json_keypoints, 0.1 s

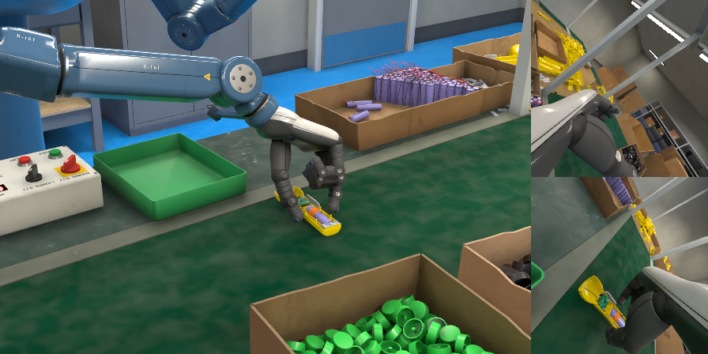R 723 -433 30, 26 -32 -91, 77 63 -1, 34, tips 21 28 176, 21 105 178, 8 61 105, -14 57 94, -31 56 84. L 791 -14 428, 30 -95 -1, -95 -30 11, 136, tips 21 15 175, 30 -148 177, 6 -149 178, -18 -150 173, -40 -147 146. Camera 822 -1603 647, -15 89 -43, 99 16 0
{"right": {"points": [691.7, -393.7, 139.5, 701.8, -449.7, 30.5, 743.3, -415.6, 30.1], "thumb": [21.3, 28.2, 176.2], "index": [21.3, 105.0, 178.0], "middle": [8.4, 61.3, 105.1], "ring": [-13.9, 56.8, 93.7], "little": [-30.6, 56.0, 84.0]}, "left": {"points": [755.3, 100.5, 429.0, 716.9, -37.2, 436.3, 865.2, 9.2, 419.8], "thumb": [21.3, 15.4, 175.3], "index": [29.9, -148.4, 177.0], "middle": [5.6, -149.0, 177.9], "ring": [-17.8, -150.0, 172.6], "little": [-39.9, -147.0, 145.9]}}

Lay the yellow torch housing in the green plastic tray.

{"right": {"points": [692.3, -393.8, 137.2, 703.7, -448.9, 28.2, 742.9, -416.7, 27.8], "thumb": [21.3, 30.7, 176.2], "index": [21.3, 101.5, 178.0], "middle": [8.3, 61.4, 105.2], "ring": [-13.8, 56.7, 93.6], "little": [-30.3, 56.0, 84.1]}, "left": {"points": [755.1, 100.7, 428.9, 716.7, -37.1, 436.2, 865.0, 9.3, 419.8]}}
